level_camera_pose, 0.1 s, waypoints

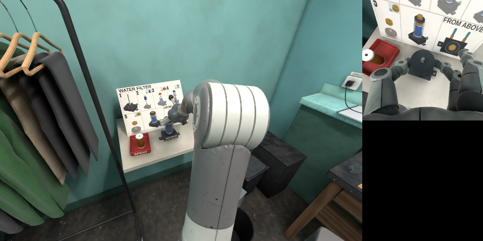R -69 479 722, -45 71 55, 77 0 63, 50, tips 0 -38 176, 30 95 176, 0 35 178, -30 97 176. Base. Head -41 33. Camera 601, 0 55 83, 100 0 0
R483620430455571555577500563050t500500500i500500500m500500500r500500500 B500500500 E500500

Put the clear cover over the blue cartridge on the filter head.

R483621430454571554576500565036t500509498m500485497 E501500
